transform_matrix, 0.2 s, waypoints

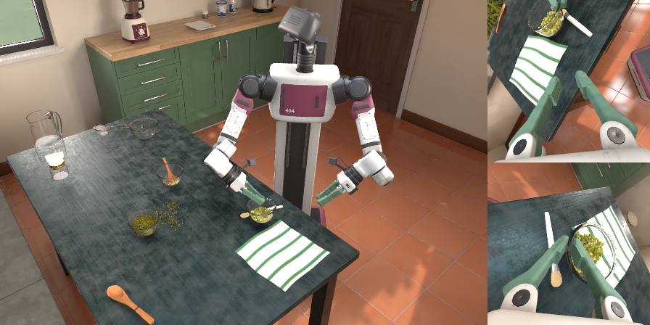R 471 -142 66, 15 75 -64, 96 5 28, 3. L 476 72 89, 20 -72 -66, -96 0 -29, 25. Camera 1538 -83 963, -82 -9 -57, -10 99 -1
right matrix: -0.243 0.958 0.151 0.471 0.656 0.047 0.753 -0.142 0.715 0.282 -0.640 0.066; gripper: 0.003
left matrix: -0.207 -0.958 0.200 0.476 -0.694 -0.001 -0.720 0.072 0.690 -0.288 -0.664 0.089; gripper: 0.025

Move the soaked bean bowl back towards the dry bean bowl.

right matrix: -0.245 0.957 0.154 0.471 0.655 0.047 0.754 -0.142 0.715 0.285 -0.638 0.074; gripper: 0.000
